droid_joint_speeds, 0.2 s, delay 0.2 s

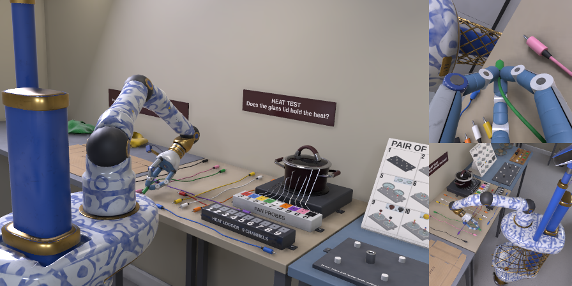R joints -29 65 -31 76 35 102 -3, 410 133 42, -79 13 -60, 59 -10 -80, 2, tips 0 -10 147, 8 4 146, -7 4 146. Torso joints 562. Base. Camera -822 -814 590, 84 48 -24, 50 -87 4

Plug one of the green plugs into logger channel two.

[-0.45, -0.90, -0.28, 1.09, -0.15, -0.53, -0.40, 1.00, 0.000, 0.000, 0.000, 0.000, 0.000, 0.000, 0.000, 0.000, 0.000, -0.004, 0.000, 0.000, 0.00]
